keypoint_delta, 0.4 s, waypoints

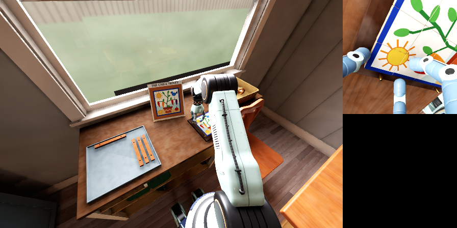R 202 671 577, 13 97 -22, 49 -26 -84, 49, tips 0 -53 146, 20 11 146, -20 11 147. Base. Camera 717, 0 72 69, 100 0 0

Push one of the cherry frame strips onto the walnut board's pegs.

R498483502503499496499502503t500502501i500500500m500500500 B500500500
